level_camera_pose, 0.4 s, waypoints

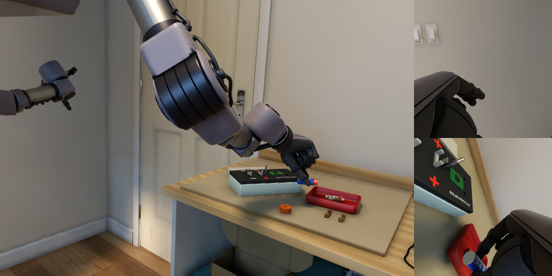R 277 261 823, 54 82 -17, 44 -11 89, 4, tips 14 33 124, 22 60 125, 5 45 63, -12 42 56, -28 40 51. L -586 147 1308, 9 78 62, 87 24 -44, 96, tips 15 12 123, 26 -105 124, 5 -106 125, -16 -106 122, -40 -102 103. Base. Camera 1151, 1 20 98, 100 -5 0
R569565456554582483544489589004t500500500i500500500m500500500r500500500l500500500 L353537577509578562587524456096t500500500i500500500m500500500r500500500l500500500 B500500500

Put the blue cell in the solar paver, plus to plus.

R548559478556583505507489599000t503514496i499486495l500499501
